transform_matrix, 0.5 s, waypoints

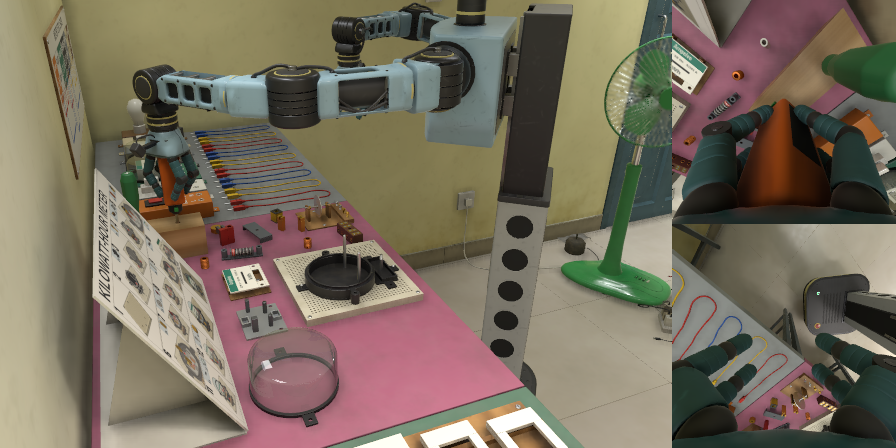R 377 -144 181, 0 0 -100, -100 10 0, 60, tips 19 -38 120, 19 38 120, -19 38 120, -19 -38 120. L 581 386 146, 0 0 -100, 100 -9 0, 19, tips 20 17 129, 19 -18 130, -19 -17 130, -19 17 131. Base. Camera -128 1293 612, 32 -84 -45, -94 -35 -1
right matrix: -0.095 -0.995 -0.001 0.377 -0.995 0.095 0.002 -0.144 -0.002 0.001 -1.000 0.181; gripper: 0.060; thumb: 0.019 -0.038 0.120; index: 0.019 0.038 0.120; middle: -0.019 0.038 0.120; ring: -0.019 -0.038 0.120
left matrix: 0.091 0.996 0.000 0.581 0.996 -0.091 0.000 0.386 0.000 0.000 -1.000 0.146; gripper: 0.019; thumb: 0.020 0.017 0.129; index: 0.019 -0.018 0.130; middle: -0.019 -0.017 0.130; ring: -0.019 0.017 0.131
base: 0.000 0.000 0.000

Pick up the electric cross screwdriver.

right matrix: -0.095 -0.995 -0.002 0.377 -0.995 0.095 0.001 -0.143 -0.001 0.002 -1.000 0.181
left matrix: 0.090 0.996 -0.006 0.581 0.996 -0.090 0.002 0.387 0.001 -0.006 -1.000 0.143; gripper: 0.005; thumb: 0.018 -0.011 0.114; index: 0.019 0.025 0.100; middle: -0.019 0.025 0.100; ring: -0.019 -0.026 0.100
